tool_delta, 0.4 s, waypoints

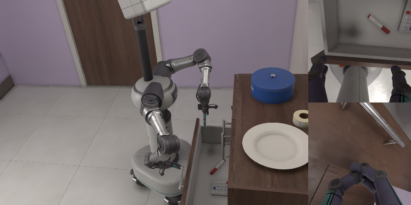R -36 1321 1262, 83 54 13, -40 41 82, 0, tips 0 5 91, 8 -6 92, -8 -7 92. L 135 1195 1485, 0 100 0, -22 0 -98, 83, tips 0 50 96, 8 -49 97, -8 -49 97. Camera 1485, -7 57 82, 99 13 0

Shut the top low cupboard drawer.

R519483547509507499500t500493505i500507504m500509504 L500500500
